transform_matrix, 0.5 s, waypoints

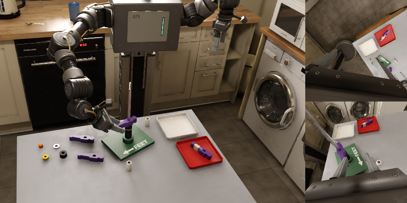R 629 -213 178, -17 75 -64, 98 22 0, 50. L 401 279 428, 0 0 -100, 78 -63 0, 110. Camera 1638 -355 1050, -78 22 -58, 22 97 7
right matrix: -0.143 0.975 -0.170 0.629 0.626 0.222 0.748 -0.213 0.767 0.001 -0.642 0.178; gripper: 0.050
left matrix: 0.627 0.779 -0.001 0.401 0.779 -0.627 -0.003 0.279 -0.003 0.001 -1.000 0.428; gripper: 0.110

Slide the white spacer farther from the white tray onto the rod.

right matrix: 0.189 0.957 0.222 0.704 0.612 -0.291 0.735 -0.222 0.768 -0.003 -0.641 0.067
left matrix: 0.627 0.779 -0.001 0.401 0.779 -0.627 -0.002 0.279 -0.002 0.001 -1.000 0.428
